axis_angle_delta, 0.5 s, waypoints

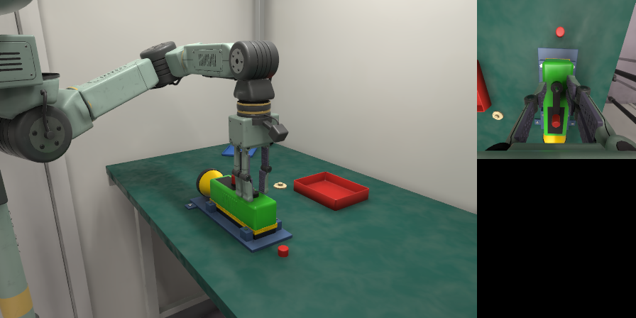R 494 -339 100, 0 0 -100, -96 27 0, 35. Base. Camera -29 -739 376, 73 61 -31, 64 -77 -2

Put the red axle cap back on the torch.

position: -1.3 -3.4 2.3; gripper: 3.2
base: -0.1 0.0 0.0
